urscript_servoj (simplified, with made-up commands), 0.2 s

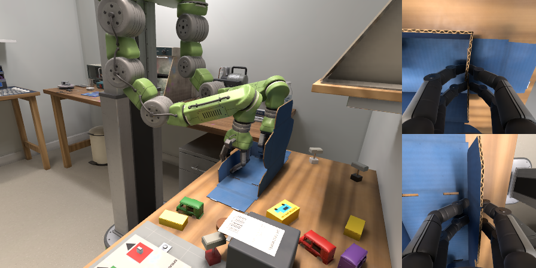R joints -19 -2 32 79 118 153 -44, 442 -62 801, -11 1 -99, -99 1 11, 0, tips 19 -5 146, 18 9 146, -18 8 146, -18 -6 145. L joints -12 0 41 66 128 136 49, 513 110 816, 1 0 -100, 3 100 0, 0, tips 18 2 146, 18 -11 145, -18 -8 144, -18 6 143. Torso joints 695. Base. Camera 732 -763 1199, -49 80 -34, 85 53 3
right: servoj([-0.3306, -0.0273, 0.5564, 1.3711, 2.0649, 2.6698, -0.7620])
right: rq_move(255)
right: set_thumb([0.019, -0.005, 0.146])
right: set_index([0.018, 0.009, 0.146])
right: set_middle([-0.018, 0.008, 0.146])
right: set_ring([-0.018, -0.006, 0.145])
left: servoj([-0.2041, 0.0014, 0.7222, 1.1515, 2.2391, 2.3810, 0.8502])
left: rq_move(255)
left: set_thumb([0.018, 0.002, 0.146])
left: set_index([0.018, -0.011, 0.145])
left: set_middle([-0.018, -0.008, 0.144])
left: set_ring([-0.018, 0.006, 0.143])
set_torso([0.695])
set_base([0.000, 0.000, 0.0000])

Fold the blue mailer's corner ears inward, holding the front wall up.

right: servoj([-0.3325, -0.0453, 0.5546, 1.4112, 2.0697, 2.6489, -0.7382])
right: set_thumb([0.019, -0.006, 0.146])
right: set_ring([-0.018, -0.008, 0.145])
left: servoj([-0.2046, 0.0127, 0.6953, 1.1451, 2.2579, 2.3551, 0.8693])
left: set_thumb([0.018, -0.013, 0.137])
left: set_index([0.018, 0.007, 0.137])
left: set_middle([-0.018, 0.004, 0.139])
left: set_ring([-0.018, -0.007, 0.137])
set_base([0.000, 0.000, -0.0001])
